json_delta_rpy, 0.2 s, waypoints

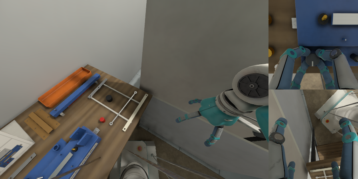R 242 -234 121, 0 -1 -100, 0 100 -1, 126, tips 0 -73 123, 72 0 123, 0 72 123, -72 0 123. L -77 274 45, 10 15 -98, 96 23 14, 22, tips 0 16 123, 17 0 122, 0 -20 122, -18 0 122. Base. Head 0 55. Camera 147 0 452, 57 0 -82, 0 -100 0

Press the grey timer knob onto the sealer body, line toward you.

{"right": {"position": {"x": -0.1, "y": 0.0, "z": 0.0}, "index": {"index_x": -0.1, "index_y": 0.0, "index_z": 0.0}, "middle": {"middle_x": 0.0, "middle_y": -0.1, "middle_z": 0.0}, "ring": {"ring_x": 0.1, "ring_y": 0.0, "ring_z": 0.0}}, "left": {"position": {"x": -0.2, "y": -0.6, "z": -0.6}, "rotation": {"roll": -0.1, "pitch": 0.0, "yaw": 0.0}, "grip": 0.06, "thumb": {"thumb_x": 0.0, "thumb_y": -9.5, "thumb_z": -4.5}, "index": {"index_x": -13.0, "index_y": 0.0, "index_z": -6.0}, "middle": {"middle_x": 0.0, "middle_y": 14.0, "middle_z": -6.0}, "ring": {"ring_x": 13.5, "ring_y": 0.0, "ring_z": -6.5}}}
